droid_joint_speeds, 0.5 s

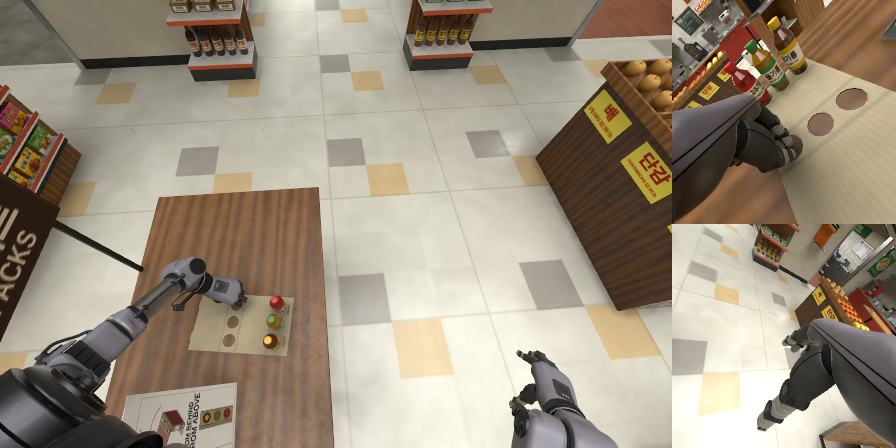R joints -12 20 113 14 -63 8, 422 -355 198, 0 0 -100, 100 0 0, 96, tips 15 -12 123, 26 105 124, 5 106 125, -16 106 122, -40 102 103. L joints -18 37 76 83 -61 -101, 227 428 15, 0 0 -100, -34 94 0, 3, tips 17 -38 124, 21 -57 125, 5 -55 125, -11 -40 66, -27 -38 60. Torso joints 686. Base. Head 30 62. Camera 216 32 960, 41 24 -88, 50 -87 0

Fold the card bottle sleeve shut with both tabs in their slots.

[0.00, 0.00, 0.00, 0.00, 0.00, 0.00, 0.00, 0.000, 0.000, 0.000, 0.000, 0.000, 0.000, 0.000, 0.000, 0.000, 0.000, 0.000, 0.000, 0.000, 0.000, 0.000, 0.25, -0.08, -0.16, -0.13, -0.09, 0.06, 0.93, -0.003, 0.001, 0.000, 0.000, 0.000, 0.000, 0.000, -0.002, 0.000, 0.000, 0.000, 0.000, 0.000, 0.000, 0.000, 0.000, 0.000, 0.000, 0.000, 0.00, 0.00]
